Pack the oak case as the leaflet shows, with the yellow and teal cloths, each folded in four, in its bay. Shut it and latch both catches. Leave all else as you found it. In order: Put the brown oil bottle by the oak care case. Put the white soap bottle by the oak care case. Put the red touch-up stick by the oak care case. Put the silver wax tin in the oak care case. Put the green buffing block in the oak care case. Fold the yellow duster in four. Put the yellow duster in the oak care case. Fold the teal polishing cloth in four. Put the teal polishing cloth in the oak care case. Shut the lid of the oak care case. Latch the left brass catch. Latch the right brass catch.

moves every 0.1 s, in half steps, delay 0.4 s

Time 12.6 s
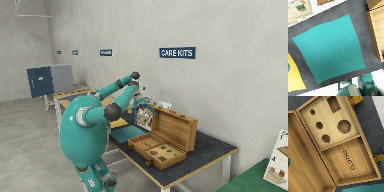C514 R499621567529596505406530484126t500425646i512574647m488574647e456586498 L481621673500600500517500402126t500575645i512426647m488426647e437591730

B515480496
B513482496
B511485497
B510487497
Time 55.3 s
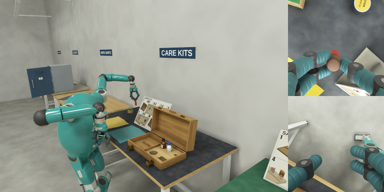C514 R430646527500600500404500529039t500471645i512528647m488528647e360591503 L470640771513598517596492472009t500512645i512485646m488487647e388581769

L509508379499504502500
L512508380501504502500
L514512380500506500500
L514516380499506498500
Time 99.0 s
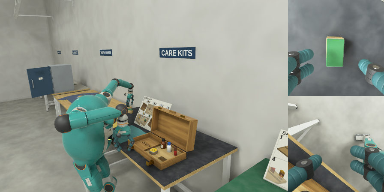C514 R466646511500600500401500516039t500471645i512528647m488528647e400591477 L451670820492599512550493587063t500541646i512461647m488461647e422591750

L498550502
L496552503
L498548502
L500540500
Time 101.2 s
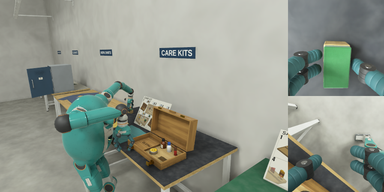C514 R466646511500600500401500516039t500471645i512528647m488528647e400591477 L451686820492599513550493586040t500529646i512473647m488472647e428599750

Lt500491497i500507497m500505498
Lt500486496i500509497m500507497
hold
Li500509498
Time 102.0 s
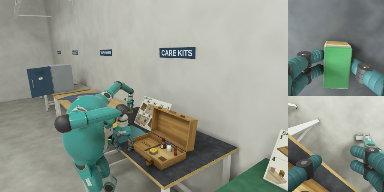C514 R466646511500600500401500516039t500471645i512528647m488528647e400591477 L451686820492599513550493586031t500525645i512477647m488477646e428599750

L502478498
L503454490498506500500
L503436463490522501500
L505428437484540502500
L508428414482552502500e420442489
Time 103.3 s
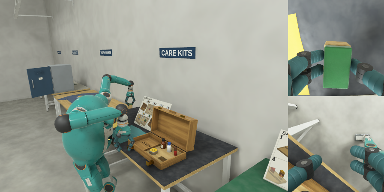C514 R466646511500600500401500516039t500471645i512528647m488528647e400591477 L454659787493600498593507537031t500525645i512477647m488477646e402579746

L528480379489552493500e490502499
L528484379489552493500e501506504
L530486379491552493500e513508506
L529490377493550495500e526510511
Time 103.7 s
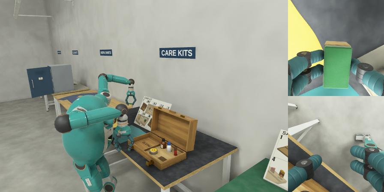C514 R466646511500600500401500516039t500471645i512528647m488528647e400591477 L458651761494599492600506493031t500525645i512477647m488477646e393576743

L531492377495550493500e538512513
L532492379495550493500e549514516
L530496381495550493500e565518515
L530496381495550493500
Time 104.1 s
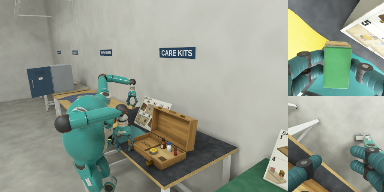C514 R465646511500600500401500516039t500471645i512528647m488528647e400591477 L464648735495599489589500455031t500525645i512477647m488477646e393577744

L532496381495550493500
L532498381497550490500
L532498381497552490500
L532498381497552490500
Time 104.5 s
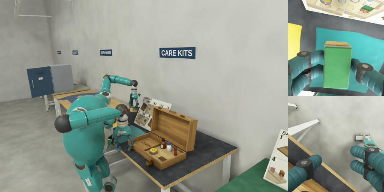C514 R466646511500600500401500516039t500471645i512528647m488528647e400591477 L471646708496599489566494425031t500525645i512477647m488477646e404580747

L532500379497552490500
L530500379499554490500e632526448
L530500379499556490500e626520432
L530498379498556488500e616518419
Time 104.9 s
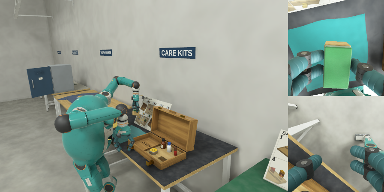C514 R466646511500600500401500516039t500471645i512528647m488528647e400591477 L478645682498599489532490406031t500525645i512477647m488477646e427585747

L530500379498558488500e607520409
L530500379498558488500e595518400
L528500379498558488500e583514396
L524500384498558488500e568512396
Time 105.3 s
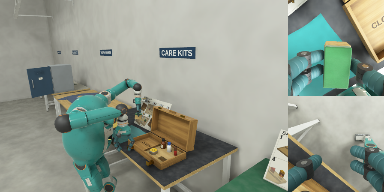C514 R466646511500600500401500516039t500471645i512528647m488528647e400591477 L484645655501599489490489401031t500525645i512477647m488477646e456591735

L522498396498552488500e549508404
L516498423499540490500
L510500452499526494500
L505500479
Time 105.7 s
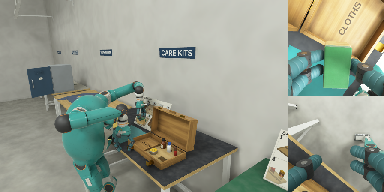C514 R466646511500600500401500516039t500471645i512528647m488528647e400591477 L490645629504599488448492415031t500525645i512477647m488477646e477595713

L503500495500502498500
hold
hold
B500499499
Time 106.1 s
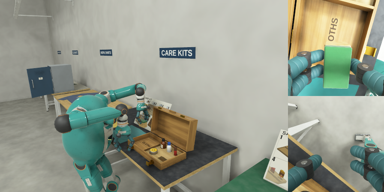C514 R466646511500600500401500516039t500471645i512528647m488528647e400591477 L493645614506599487427495432031t500525645i512477647m488477646e485596697

B503495489
B507488472
B510482457
L501500492 B511479453
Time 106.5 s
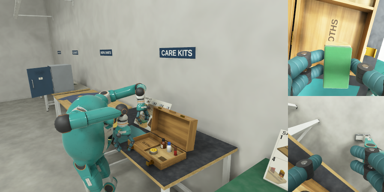C514 R466646511500600500401500516039t500471645i512528647m488528647e400591477 L493645614507599487427496432031t500525645i512477647m488477646e485596696

B509483462
B505491480
hold
hold
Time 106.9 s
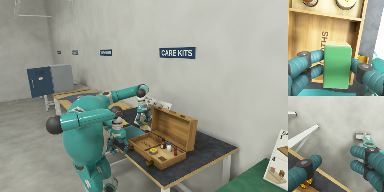C514 R458646499500600500403500525039t500471645i512528647m488528647e391591472 L495645599506599486421496439031t500525645i512477647m488477646e493596685

hold
hold
hold
hold
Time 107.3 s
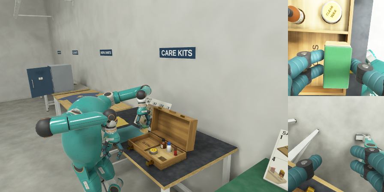C514 R453646492500600500405500530039t500471645i512528647m488528647e382591468 L495645589505599486418496443031t500525645i512477647m488477646e499596671

hold
L511508480
L525516455
L539524434501498502500
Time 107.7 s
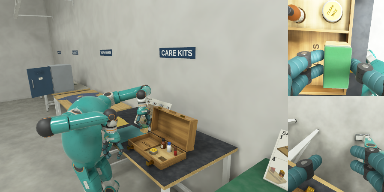C514 R453646492500600500405500530039t500471645i512528647m488528647e383591468 L495645589505599486418496443031t500525645i512477647m488477646e499596672

L551528423498498501500
L558530419
L560532418
L561538418498502499500
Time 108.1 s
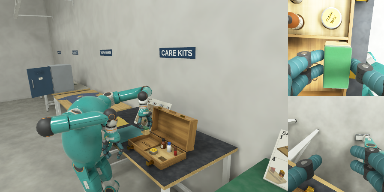C514 R453646492500600500405500530039t500471645i512528647m488528647e383591468 L499647583505599486418496443031t500525645i512477647m488477646e500598668

L562544420
L557552429
L549558440
L538556458501500498500
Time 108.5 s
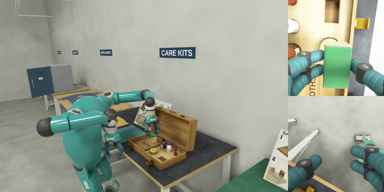C514 R453646492500600500405500530039t500471645i512528647m488528647e383591468 L511654566504599485418495442031t500525645i512477647m488477646e501602651

L524546474
L511524488
L503508497
L500500500
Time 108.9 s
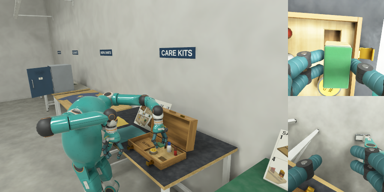C514 R453646492500600500405500530039t500471645i512528647m488528647e383591468 L522666551504599485418495443031t500525645i512477647m488477646e497609633

hold
L500502500
L502516501499500502500
L503532503
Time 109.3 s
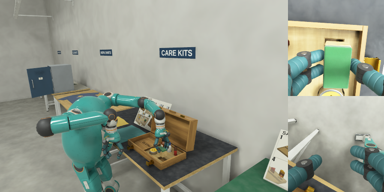C514 R453646492500600500405500530039t500471645i512528647m488528647e383591468 L524670549505599486418496443031t500525645i512477647m488477646e495612627

L501532502499498502500
L500524500
L500520500
L500524500
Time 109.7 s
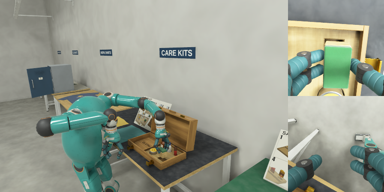C514 R453646492500600500405500530039t500471645i512528647m488528647e383591468 L525673549504599485418495443031t500525645i512477647m488477646e495613628

L500526500
L498528499
L498516499
hold
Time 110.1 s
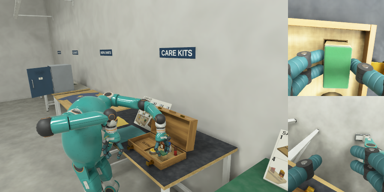C514 R453646492500600500405500530039t500471645i512528647m488528647e383591468 L525678549504599485419494442031t500525645i512477647m488477646e495616628

L500500500
hold
Lt500492498i500507498m500507498
Lt500497499i500502499m500502499
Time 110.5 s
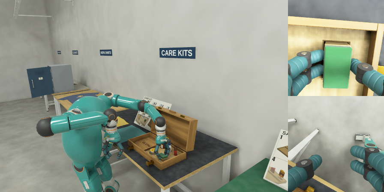C514 R453646492500600500405500530039t500471645i512528647m488528647e383591468 L525683549504599485418494442031t500525645i512477647m488476646e494619627

Lt500501500i500499500m500499500
Lt500502500i500498500m500498500
Lt500503500i500497500m500497500
Lt500504500i500496500m500495500
Lt500505500i500494500m500493500
Lt500503500m500493500
Lm500494500
